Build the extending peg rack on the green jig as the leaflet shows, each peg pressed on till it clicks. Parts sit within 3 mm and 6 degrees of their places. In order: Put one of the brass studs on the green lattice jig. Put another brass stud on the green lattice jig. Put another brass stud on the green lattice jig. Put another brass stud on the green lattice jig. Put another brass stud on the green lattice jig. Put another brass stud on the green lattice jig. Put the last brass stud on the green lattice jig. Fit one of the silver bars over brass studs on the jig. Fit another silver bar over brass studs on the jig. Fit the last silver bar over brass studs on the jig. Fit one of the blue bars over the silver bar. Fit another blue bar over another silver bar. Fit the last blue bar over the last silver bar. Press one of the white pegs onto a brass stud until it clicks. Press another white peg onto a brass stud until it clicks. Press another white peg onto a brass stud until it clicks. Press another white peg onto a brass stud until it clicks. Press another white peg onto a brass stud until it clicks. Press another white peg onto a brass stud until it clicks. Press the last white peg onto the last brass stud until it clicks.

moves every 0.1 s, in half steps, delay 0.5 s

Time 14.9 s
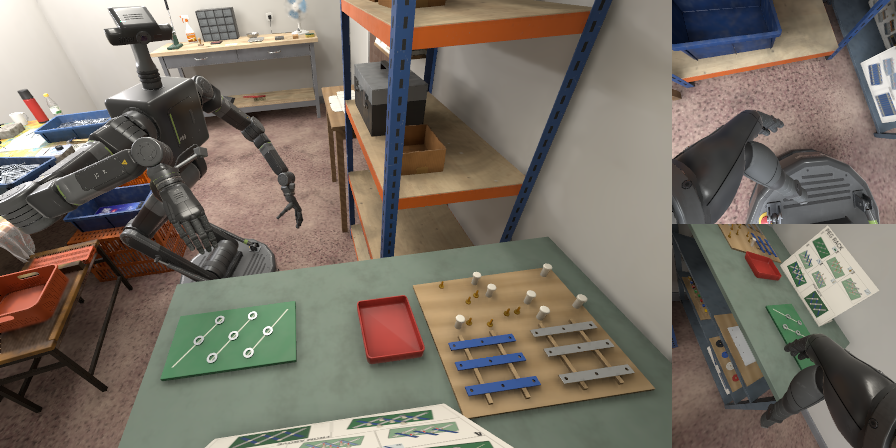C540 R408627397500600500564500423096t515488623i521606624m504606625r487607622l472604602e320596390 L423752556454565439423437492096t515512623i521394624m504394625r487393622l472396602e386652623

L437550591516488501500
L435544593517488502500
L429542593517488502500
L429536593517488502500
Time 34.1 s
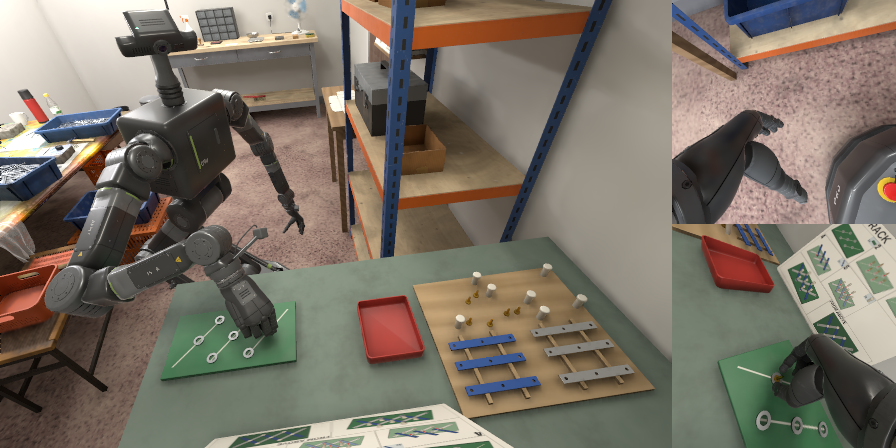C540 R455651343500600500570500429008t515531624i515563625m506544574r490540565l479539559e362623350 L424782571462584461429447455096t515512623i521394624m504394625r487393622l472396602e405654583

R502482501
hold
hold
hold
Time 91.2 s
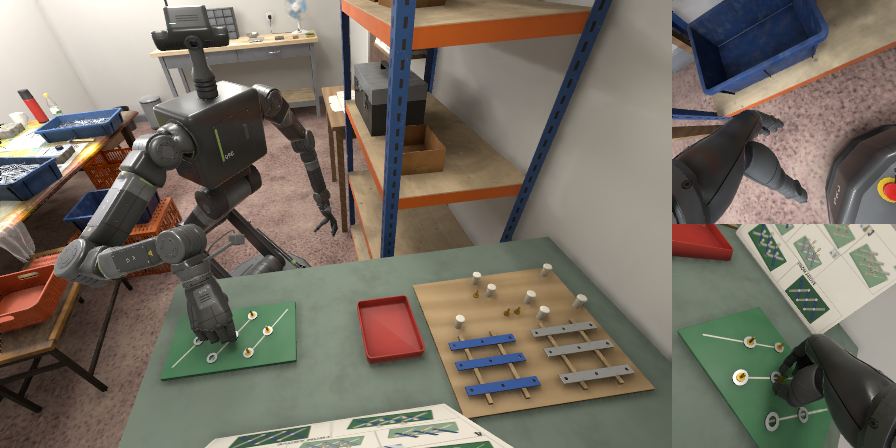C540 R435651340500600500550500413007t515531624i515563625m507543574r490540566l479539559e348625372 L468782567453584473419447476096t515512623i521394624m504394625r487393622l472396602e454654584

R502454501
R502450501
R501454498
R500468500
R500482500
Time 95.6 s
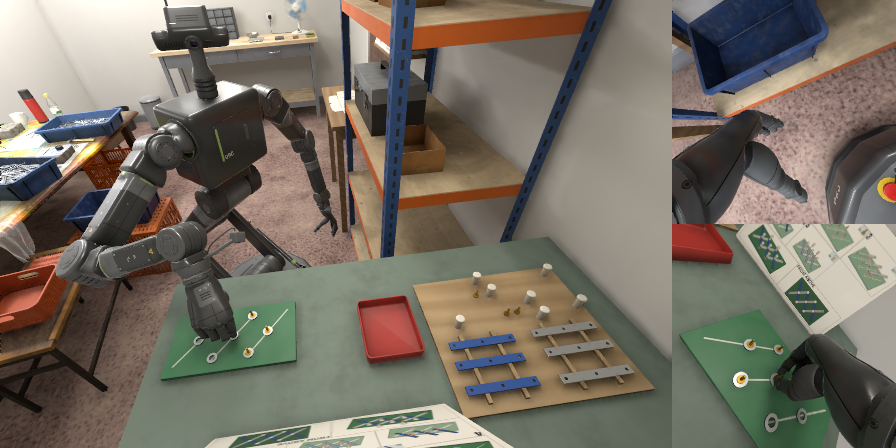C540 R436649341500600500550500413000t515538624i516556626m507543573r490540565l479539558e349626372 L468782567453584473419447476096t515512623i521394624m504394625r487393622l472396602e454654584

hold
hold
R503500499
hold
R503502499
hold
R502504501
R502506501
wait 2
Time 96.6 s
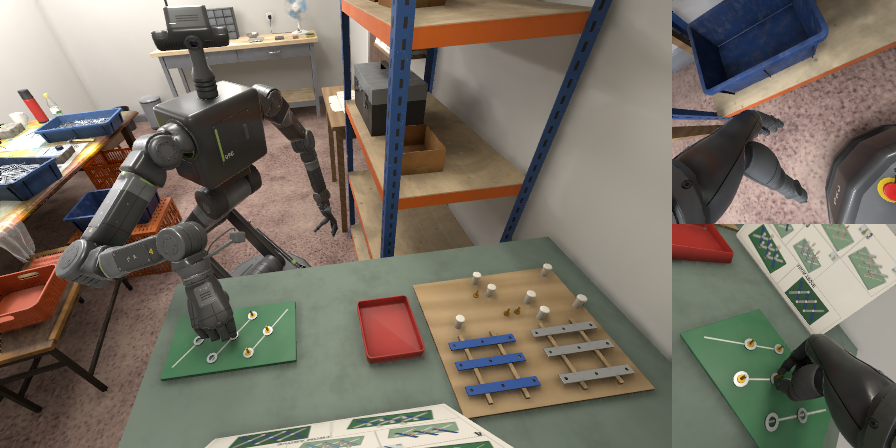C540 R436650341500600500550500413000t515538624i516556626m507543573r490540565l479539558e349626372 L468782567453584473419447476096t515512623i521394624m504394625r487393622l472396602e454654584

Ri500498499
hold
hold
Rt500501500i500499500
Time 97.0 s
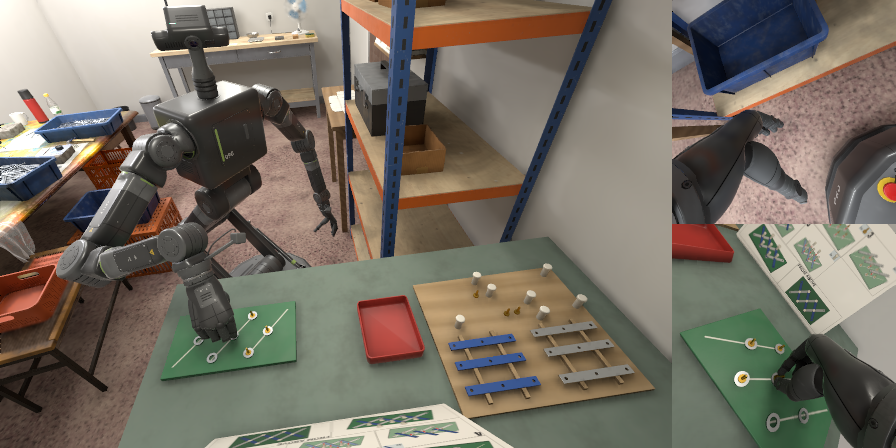C540 R436650341500600500550500413000t515539624i516556626m507543573r490540565l479539558e349626372 L468782567453584473419447476096t515512623i521394624m504394625r487393622l472396602e454654584

Rt500501500i500500501
Rt500499500i500501500
Rt500498500i500502500
Rt500497500i500503500
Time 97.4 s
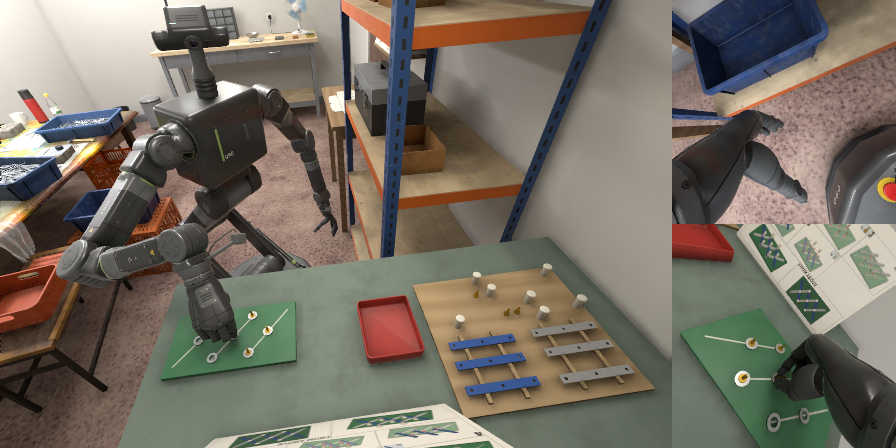C540 R436651341500600500550500413000t515539624i516555625m507543573r490540565l479539558e349626372 L468782567453584473419447476096t515512623i521394624m504394625r487393622l472396602e454654584

Rt500494500i499506500
Rt500493500i499506500m500500501r500500501l500500501
Rt500494500
hold
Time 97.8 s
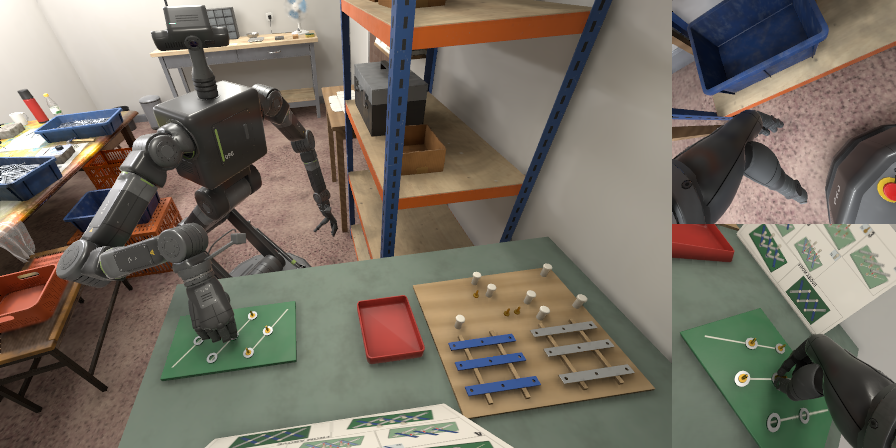C540 R436651341500600500550500413000t515538625i516556626m507543573r490540565l479539558e349626372 L468782567453584473419447476096t515512623i521394624m504394625r487393622l472396602e454654584

Rm499500501
hold
hold
R501486498
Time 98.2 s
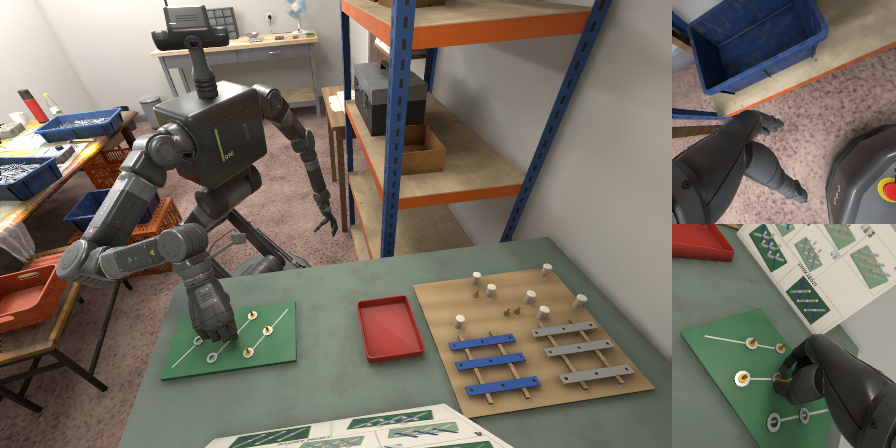C540 R436651341500600500550500413006t515532625i515562626m507543573r490540565l478539559e349626372 L468782567453584473419447476096t515512623i521394624m504394625r487393622l472396602e454654584

R501466498
R501446498
R502438501
R502448501
R502470501
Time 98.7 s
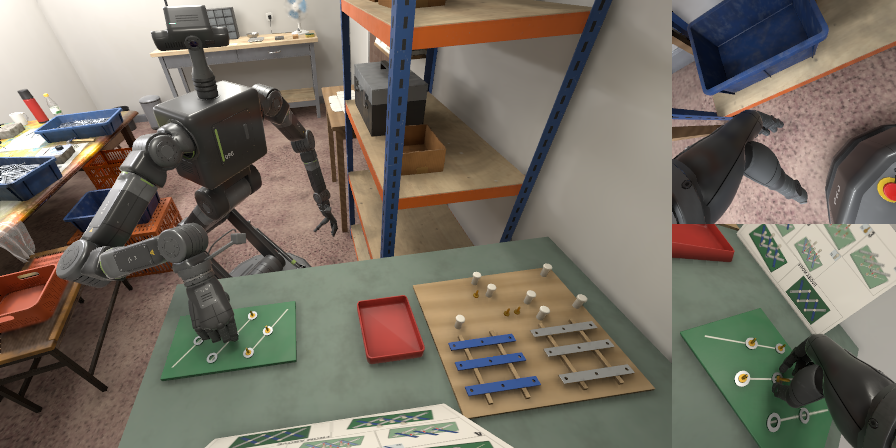C540 R436651341500600500550500413008t515530624i515563626m506543574r490540566l478539559e349626372 L468782567453584473419447476096t515512623i521394624m504394625r487393622l472396602e454654584

hold
hold
R480526479t500504500i500496500
R462548464t500506500i500494500
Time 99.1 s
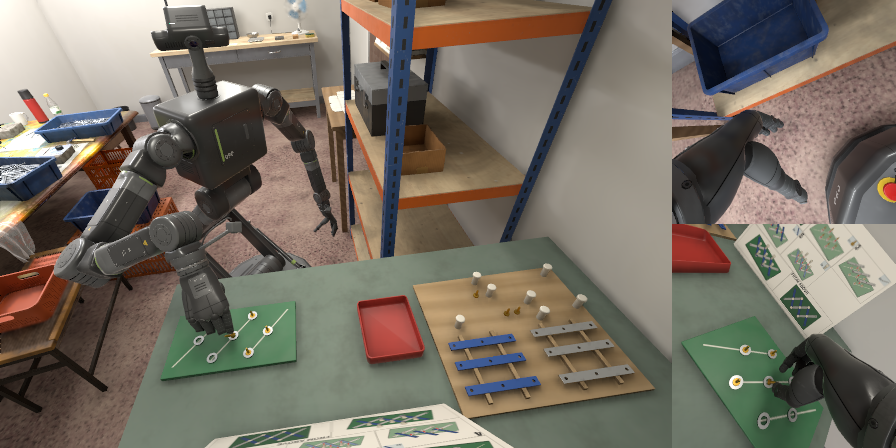C540 R436641341500600500550500413008t515530625i515563626m506543574r490540566l478539559e351623370 L468782567453584473419447476096t515512623i521394624m504394625r487393622l472396602e454654584

R463546469i501494500
R484522485t500505500i501493500
R499516497498500499500t500505500i501494500
R504524501t500505500i501494499
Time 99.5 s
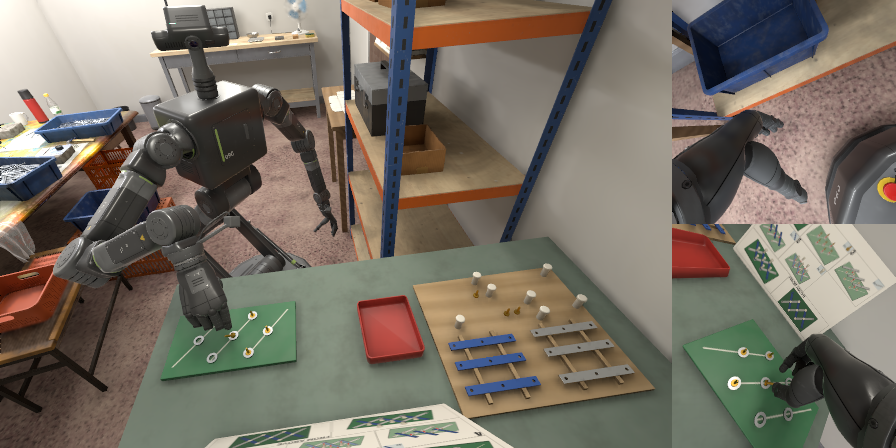C540 R436639341500600500550500413008t515530625i515563626m506543574r490540566l478539559e352622370 L468782567453584473419447476096t515512623i521394624m504394625r487393622l472396602e454654584

R504528501t500505500
R504522501t500503499i500495499
R506514502t501506498i501492498m500500497r500500498l501500498
R509506505t501504498i501494498r500500497
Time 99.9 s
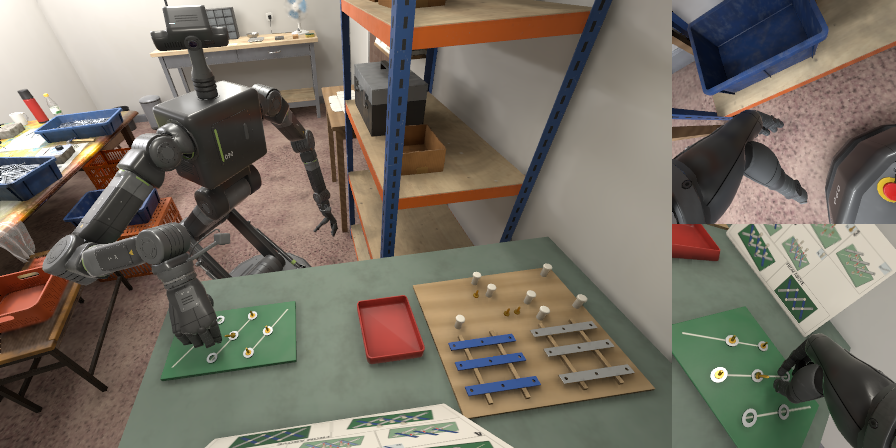C540 R430646336500600500550500413000t515537625i516556626m506543574r490540566l478539559e345622372 L468782567453584473419447476096t515512623i521394624m504394625r487393622l472396602e454654584

R510500506m501500497r500500497l501500497
R510498506t500504499i500498500m501500497r500501498
R510498506m500500499r500501500l500501500
R510500506t500506499m500500501l500500501
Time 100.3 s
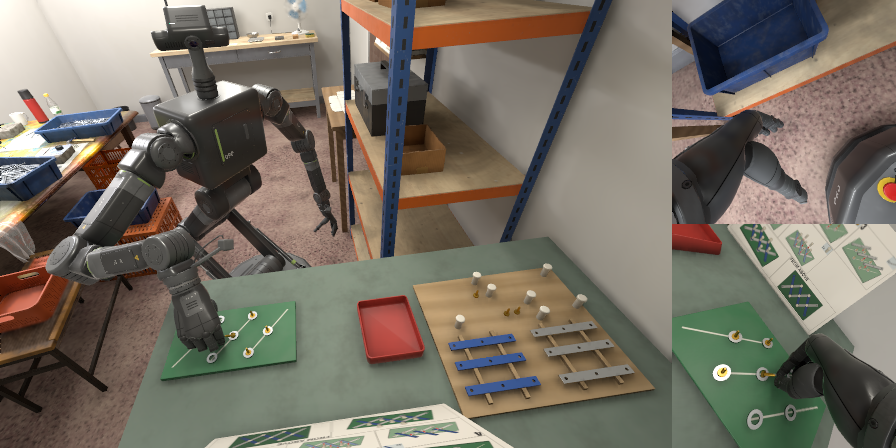C540 R430651336500600500550500413000t515540625i516552626m506543574r490540566l478539559e344624373 L468782567453584473419447476096t515512623i521394624m504394625r487393622l472396602e454654584

R510498506t501507498i501496498m500500501l500500501
R509500505m500500499r500500499l500500499
Rr500500498
R502498501t501505499i501495499m500500498l500500498
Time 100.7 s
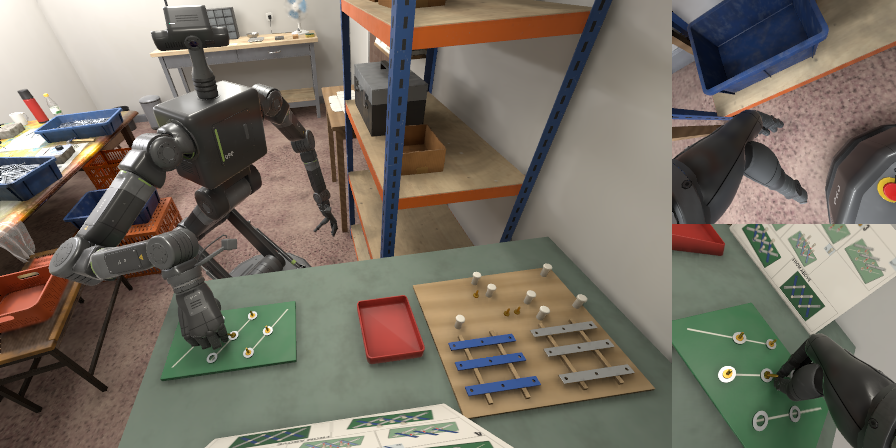C540 R432651337500600500550500413000t515539625i517550625m507543570r490540562l479539556e345625373 L468782567453584473419447476096t515512623i521394624m504394625r487393622l472396602e454654584

R499492497
R495484496
R497470497t501504498
R500462500t500504498i500496498
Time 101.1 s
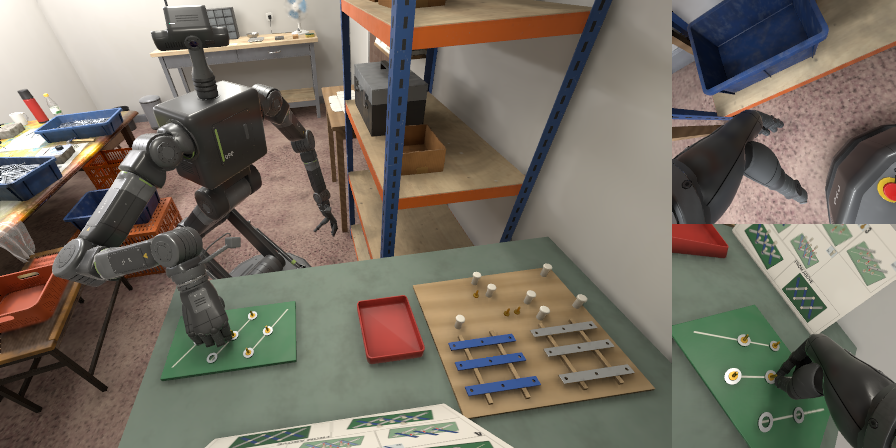C540 R433651338500600500550500413000t515541624i517552625m506543570r490541562l479540557e347625373 L468782567453584473419447476096t515512623i521394624m504394625r487393622l472396602e454654584

R504470501
hold
Rt500503499i500501500m500500501r500500501l500500501
Rm500500503r500500502l500500502
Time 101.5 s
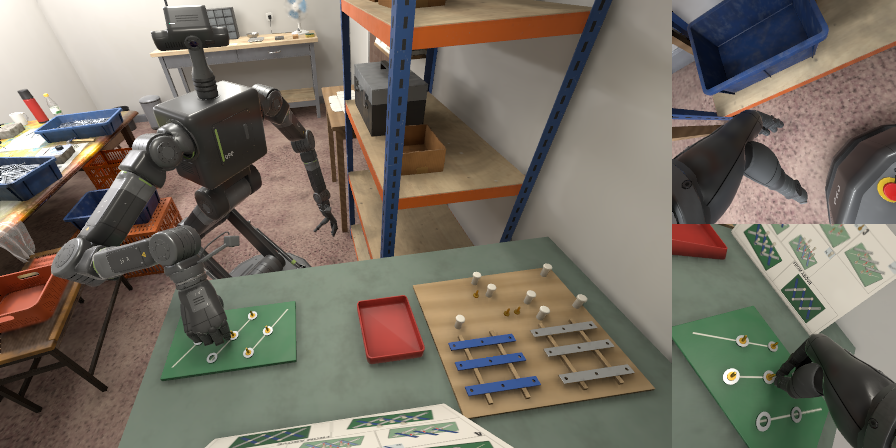C540 R433649338500600500550500413000t515541625i517552626m506543569r490541561l479540555e346625373 L468782567453584473419447476096t515512623i521394624m504394625r487393622l472396602e454654584

Rr500500503l501500503
Rm500500502
Ri500502500m500500501
Rm500500501
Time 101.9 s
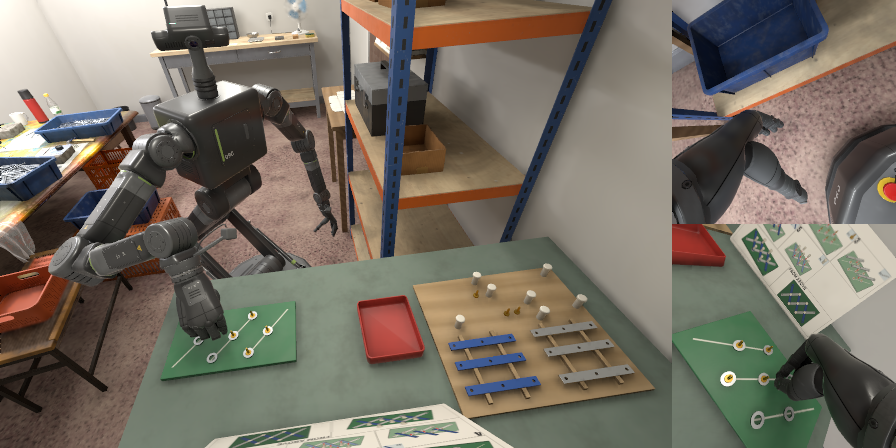C540 R433645338500600500550500413000t514538625i517549625m506543569r490541561l479540555e347623371 L468782567453584473419447476096t515512623i521394624m504394625r487393622l472396602e454654584

hold
Rt500503498
R500500504t501500499i500505501r500500501
R498500510t500494500i499511502m500500501l500499501
Rt500490500i498518502m500500502r500499502
R499498504i498515500
R500498500i499508499l500500501
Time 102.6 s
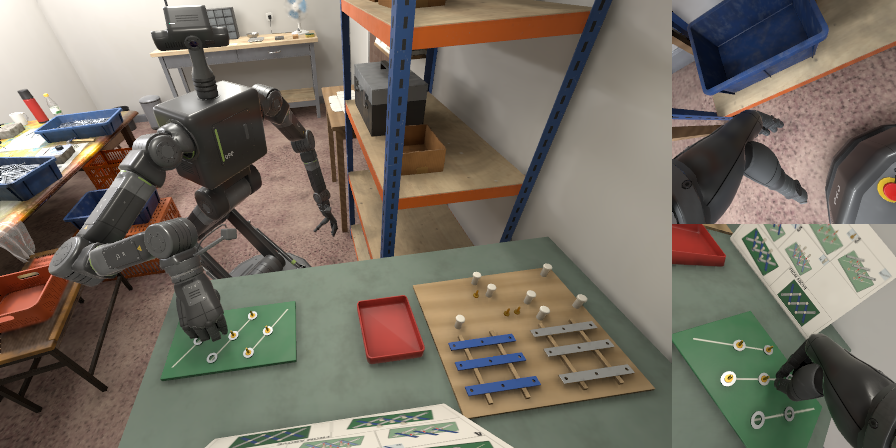C540 R433645338500600500550500413000t514538625i517549625m506543572r490541564l479540558e347623371 L468782567453584473419447476096t515512623i521394624m504394625r487393622l472396602e454654584

Rt500499500
Ri499501500
hold
Rt501501500
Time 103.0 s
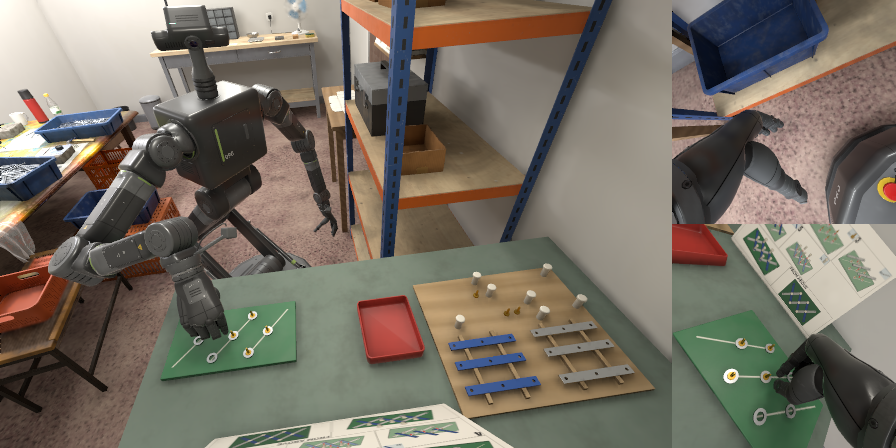C540 R433645339500600500550500413002t514533624i517557627m506543573r491540565l479539559e347623372 L468782567453584473419447476096t515512623i521394624m504394625r487393622l472396602e454654584

R508490497
R518468486500504500500
R540458468500508500500
R568468447500514500500
R590486434500518500500
R596496428500518500500
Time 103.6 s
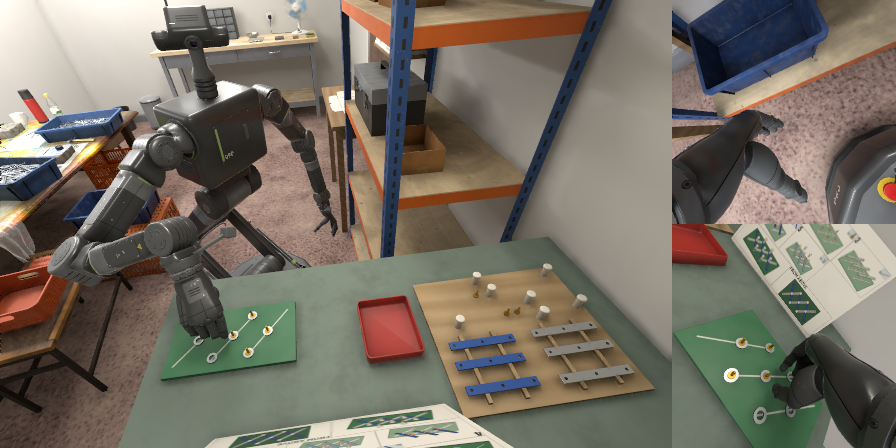C540 R432645340500600500550500413011t514529624i515565626m506543574r491540566l479539560e346623372 L468782567453584473419447476096t515512623i521394624m504394625r487393622l472396602e454654584

R588498433500516500500
R574500443498514499500
R552500460497512501500
R528500478
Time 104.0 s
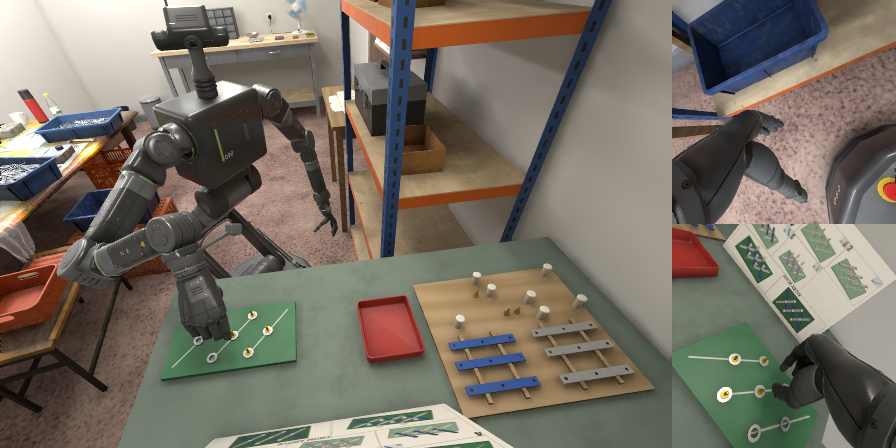C540 R437640336500600500547500412010t515529624i515565626m506543574r491540566l479539560e357623369 L468782567453584473419447476096t515512623i521394624m504394625r487393622l472396602e454654584

R509500493498502499500
hold
hold
R498498499
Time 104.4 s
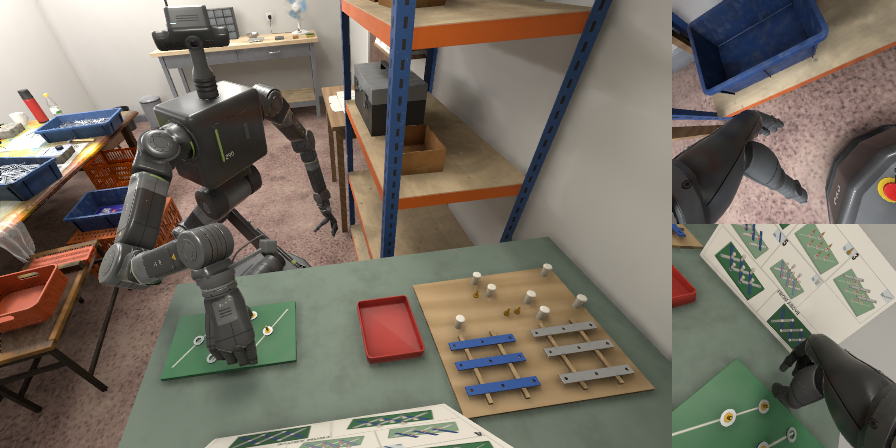C540 R455639322500600501536501407010t515529624i515565626m506543574r491540566l479539560e379624367 L469782567453584473419446476096t515512623i521394624m504394625r487393622l472396602e454654584

hold
hold
R498498499
hold
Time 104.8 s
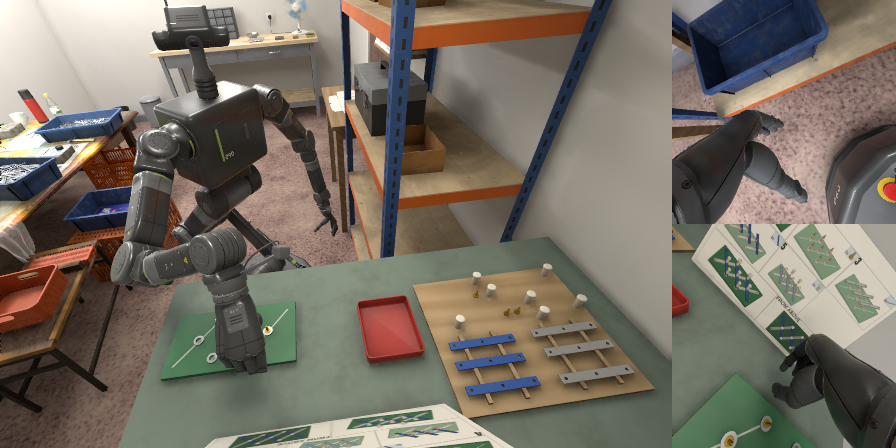C540 R459639319500600500533500406010t515529624i515565626m506543574r491540566l479539560e384624367 L468782567453584473419446476096t515512623i521394624m504394625r487393622l472396602e454654584

hold
hold
hold
B504498506
B512496518
